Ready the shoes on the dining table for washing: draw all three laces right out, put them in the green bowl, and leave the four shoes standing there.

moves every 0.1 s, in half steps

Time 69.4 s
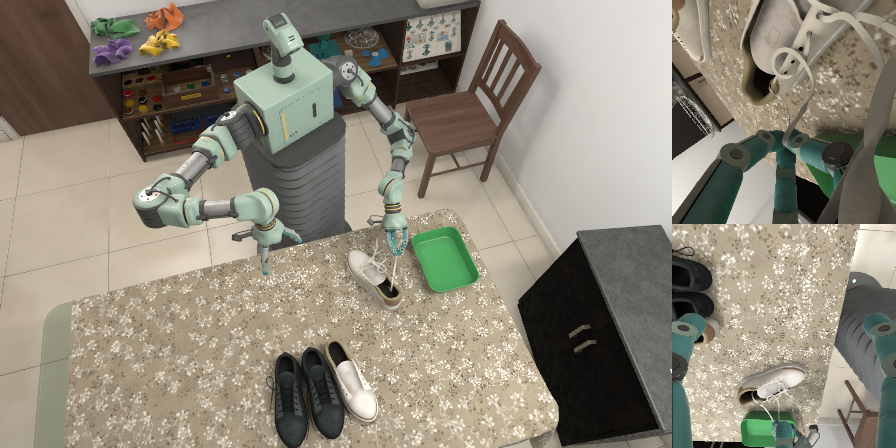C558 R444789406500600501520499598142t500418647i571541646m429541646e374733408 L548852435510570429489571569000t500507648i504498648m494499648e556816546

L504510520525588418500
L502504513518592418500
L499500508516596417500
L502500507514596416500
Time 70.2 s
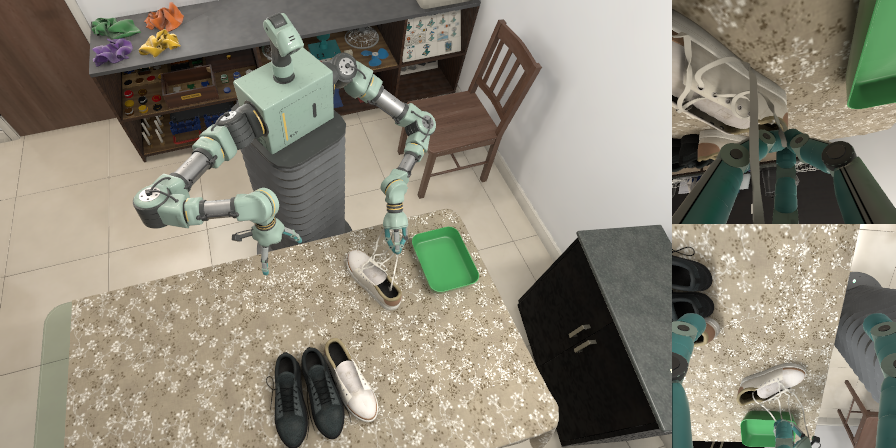C558 R444789406500600501520499598142t500418647i571541646m429541646e374733409 L548854437507575434593519531000t500507648i504498647m494499648e571798540

L500498506512598418500
L502498507512598418500e529428463
L502498507511594421500
L503498505508572442500
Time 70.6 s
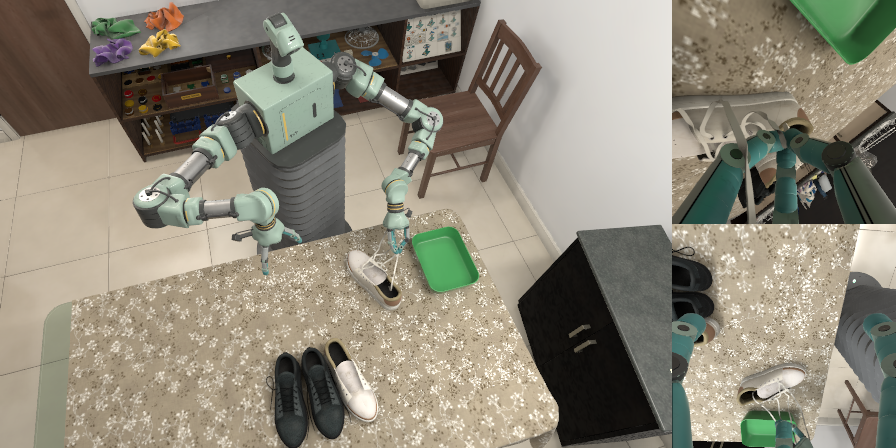C558 R444789406500600501520499598142t500418647i571541646m429541646e374733409 L548854438506576435596477482000t500507648i504498647m494499648e576788536

hold
hold
hold
hold
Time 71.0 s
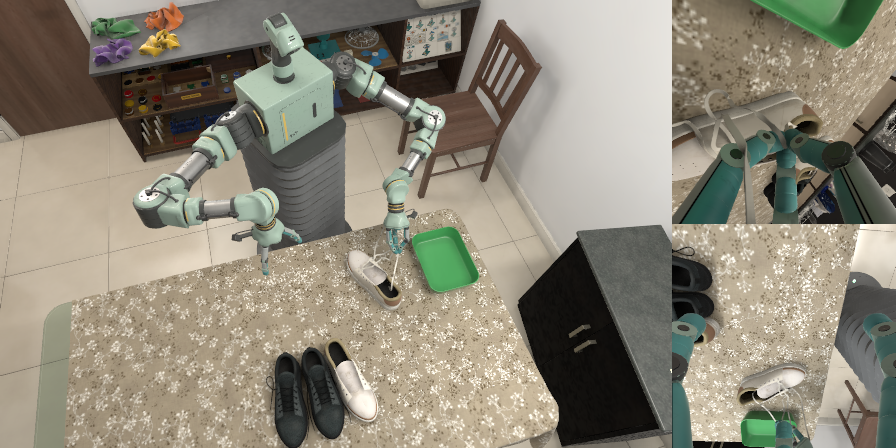C558 R444789406500600501520499598142t500418647i571541646m429541646e373733409 L548854438505576436590468470000t500507648i504498647m494499648e577784534

hold
hold
hold
hold
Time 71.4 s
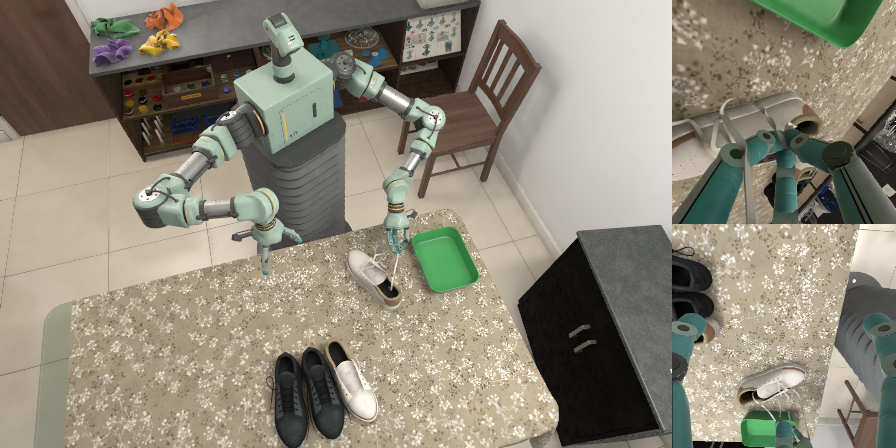C558 R444789406500600501520499598142t500418647i571541646m429541646e373733409 L548854438505577436590468470000t500507648i504498647m494499648e577784534

L499498504498500499500
hold
L499498504
hold
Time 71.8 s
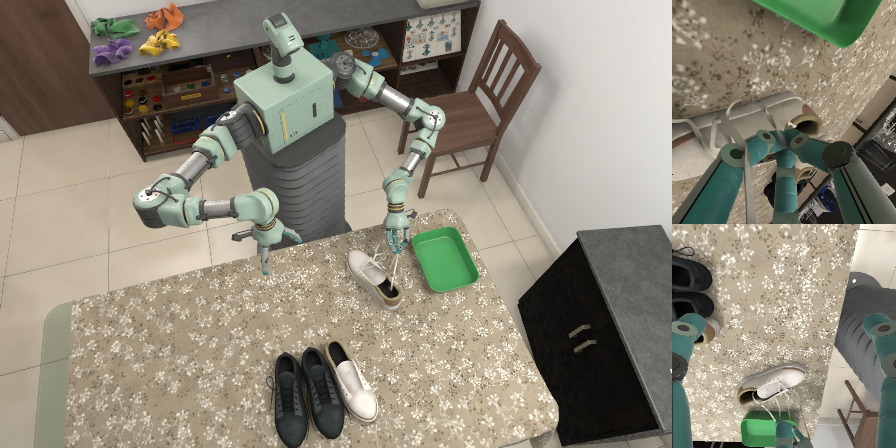C558 R444789406500600501520499598142t500418647i571541646m429541646e373733409 L548854438506576435590468470000t500507648i504498647m494499648e577784534

hold
hold
hold
hold
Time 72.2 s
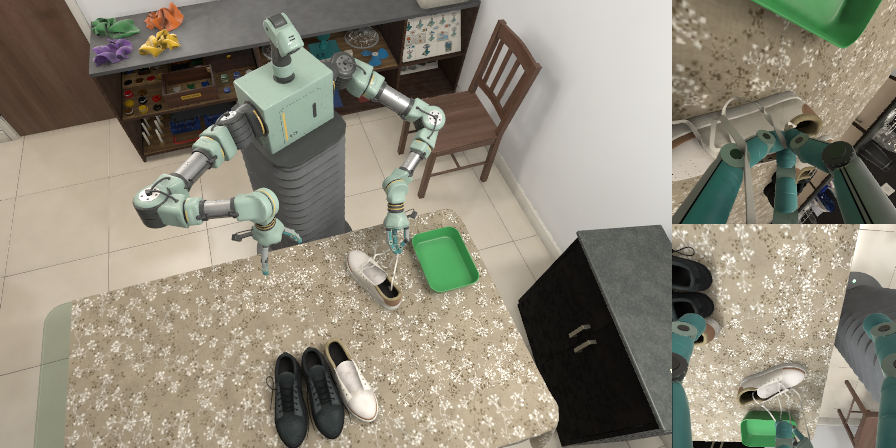C558 R444789406500600501520499598142t500418647i571541646m429541646e373733409 L548854438506576435590468470000t500507648i504498647m494499648e577784534

hold
hold
hold
hold
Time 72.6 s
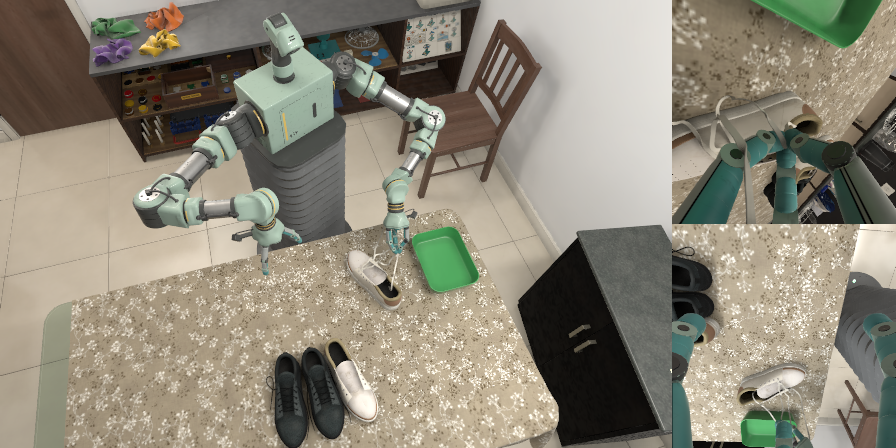C558 R444789406500600501520499598142t500418647i571541646m429541646e373733409 L548854438506576435590468470000t500507648i504498647m494499648e577784534

hold
hold
hold
hold
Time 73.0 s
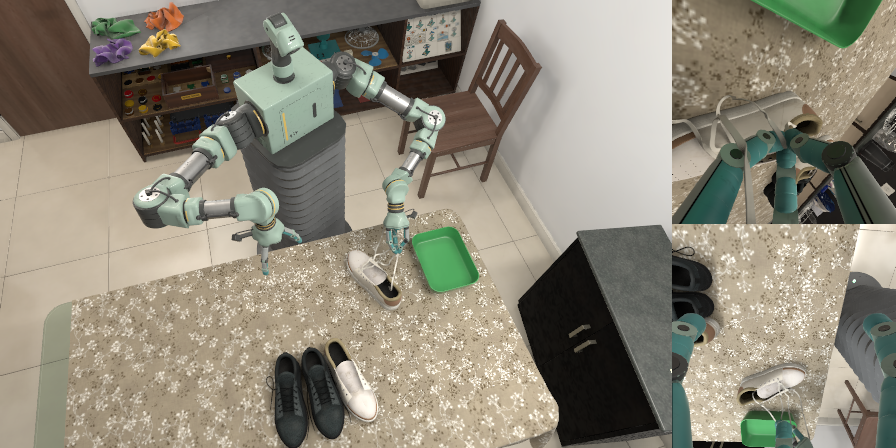C558 R444789406500600501520499598142t500418647i571541646m429541646e373733409 L548854438506576435590468470000t500507648i504498647m494499648e577784534

hold
hold
hold
hold
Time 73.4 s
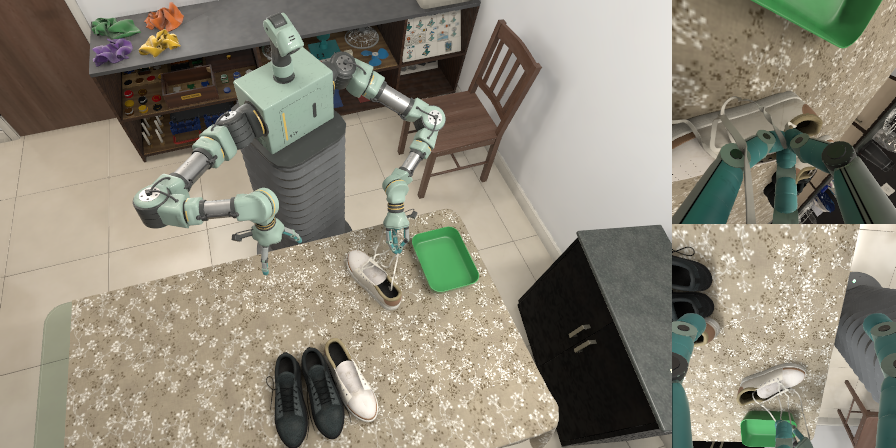C558 R444789406500600501520499598142t500418647i571541646m429541646e373733409 L548854438506576435590468470000t500507648i504498647m494499648e577784534

hold
hold
hold
hold
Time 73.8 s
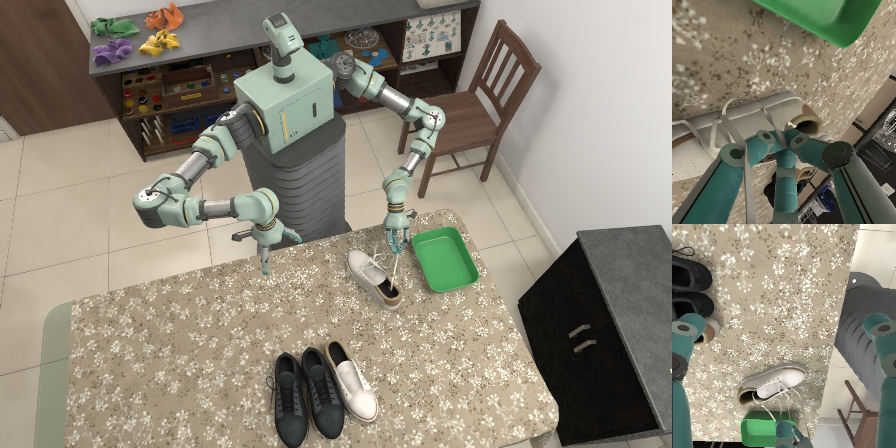C558 R444789406500600501520499598142t500418647i571541646m429541646e373733409 L548854438506576435590468470000t500507648i504498647m494499648e577784534

hold
hold
hold
hold
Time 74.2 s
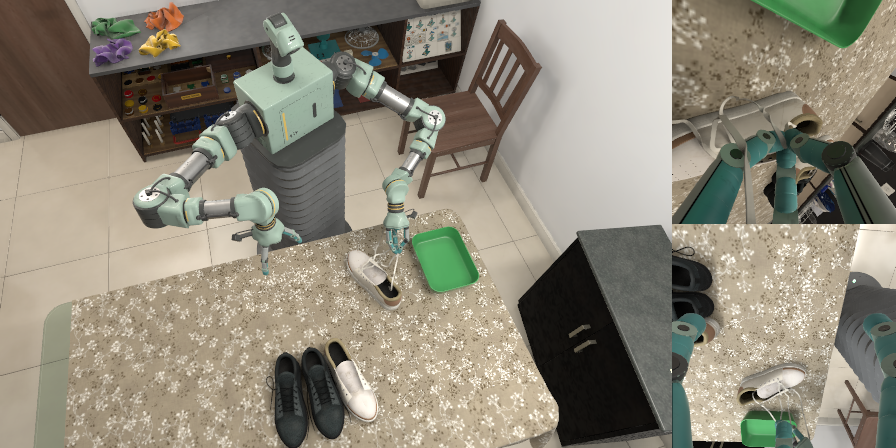C558 R444789406500600501520499598142t500418647i571541646m429541646e373733409 L548854438506576435590468470000t500507648i504498647m494499648e577784534

hold
hold
hold
hold
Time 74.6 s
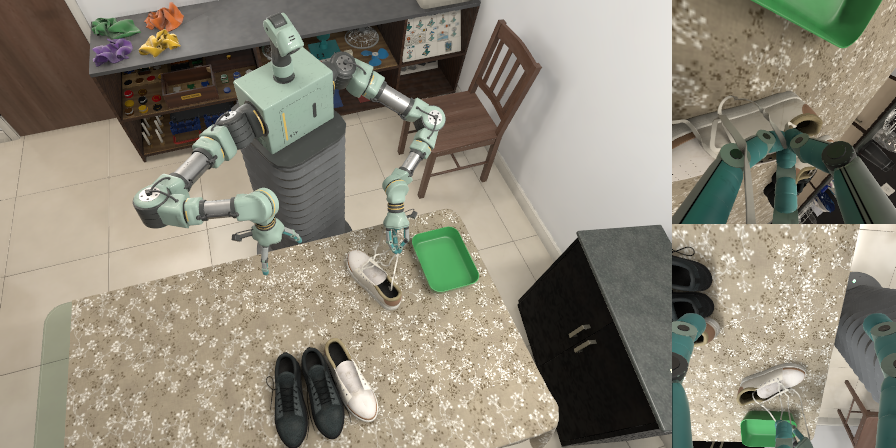C558 R444789406500600501520499598142t500418647i571541646m429541646e373733409 L548854438506576435590468470000t500507648i504498647m494499648e577784534

hold
hold
hold
L485478495497498501500
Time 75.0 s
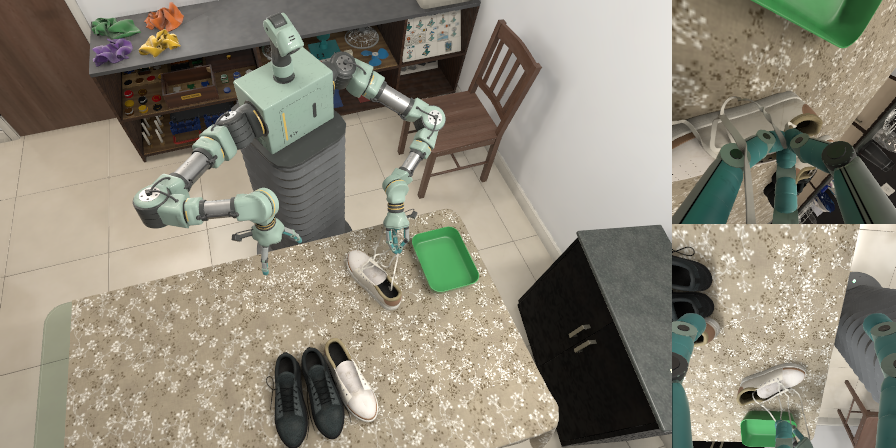C558 R444789406500600501520499598142t500418647i571541646m429541646e373733409 L548854438506576435590468470000t500507648i504498647m494499648e577784534

L467460485497496503500
L452442478494494504500
L445436474494494504500
L443434473492494504500
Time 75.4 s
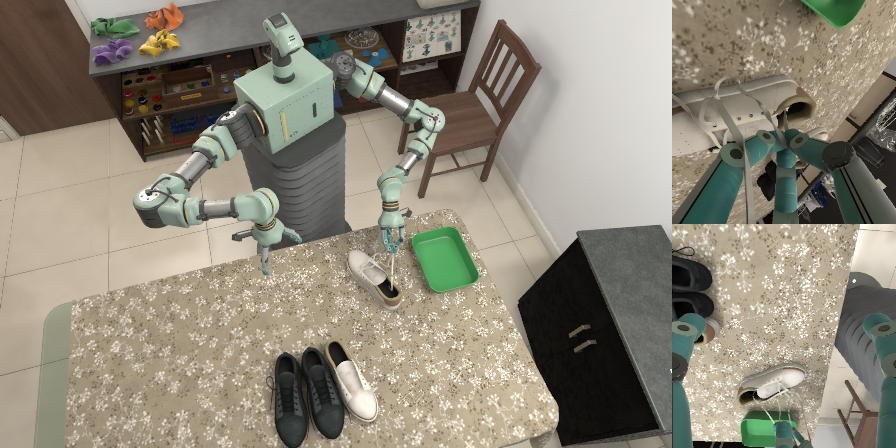C558 R444789406500600501520499598142t500418647i571541646m429541646e373733409 L542847435506575434591469473000t500507648i504498647m494499648e576784531

L443432473492494504500
L439434474492494506500
L439434474490494505500
L437434473490492505500
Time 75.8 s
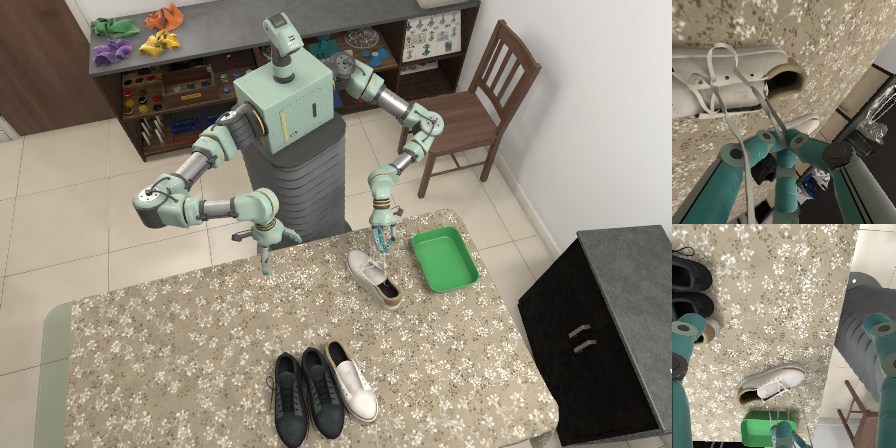C558 R444789406500600501520499598142t500418647i571541646m429541646e373733409 L533837430506572431593470477000t500507648i504498647m494499648e574783525

L438436476490492505500
L449440481492494506500
L466448489494496504500
L478454495496496505500
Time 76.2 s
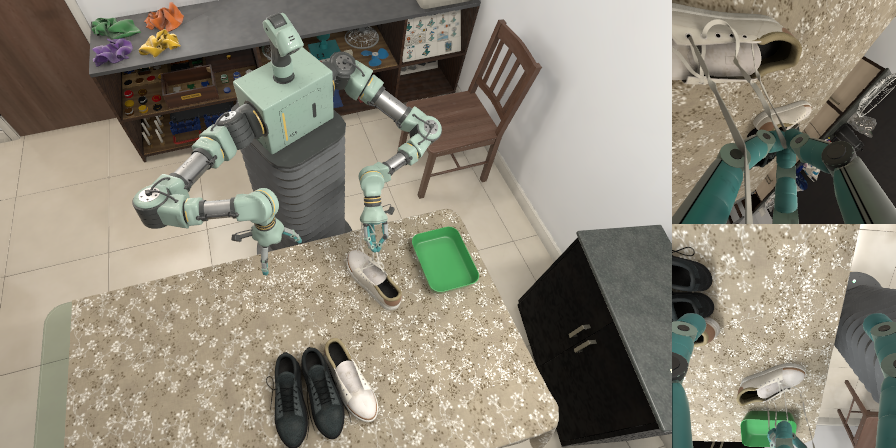C558 R444789406500600501520499598142t500418647i571541646m429541646e374733409 L526829427507569428594472481000t500507648i504498647m494499648e572783519

L485458499
L485460499501496504500
L485460499
L486460498501498504500
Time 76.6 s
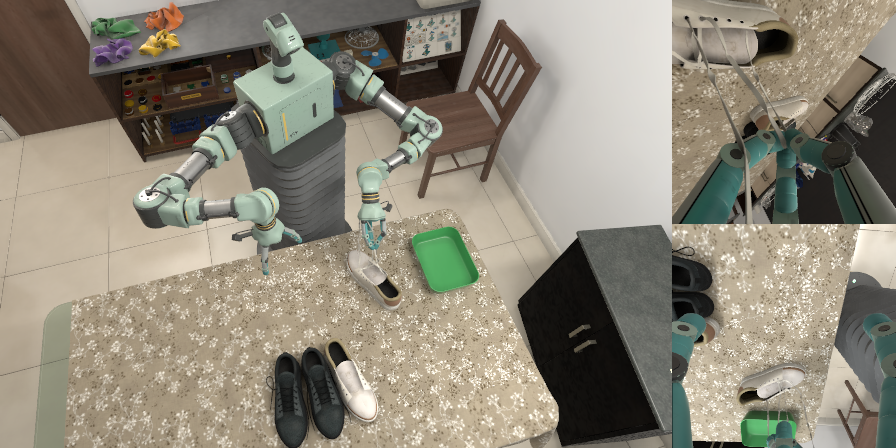C558 R444789406500600501520499598142t500418647i571541646m429541646e374733408 L524823426507569428595474483000t500507648i504498647m494499648e571780516

L488460498499498504500
L492470499499498502500
hold
hold
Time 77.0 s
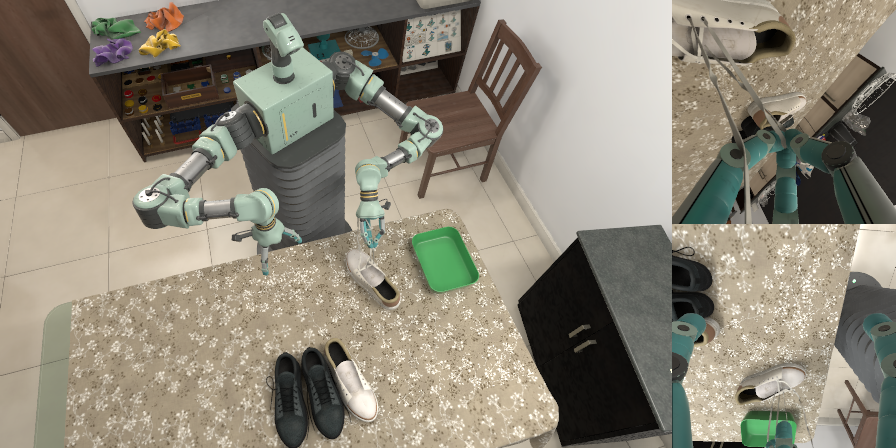C558 R444789406500600501520499598142t500418647i571541646m429541646e374733409 L522819425506569428595475484000t500507648i504498647m494499648e571778515

L499492504
hold
hold
hold
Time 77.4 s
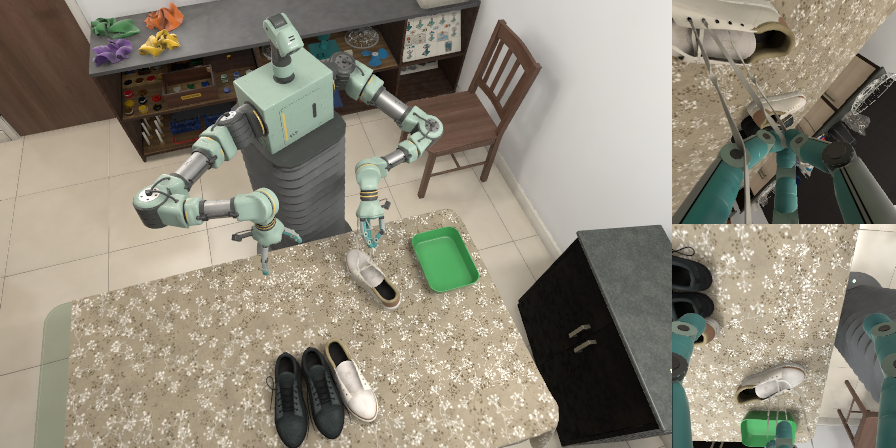C558 R444789406500600501520499598142t500418647i571541646m429541646e374733409 L522819425506569428595475484000t500507648i504498647m494499648e571777514

hold
hold
hold
hold
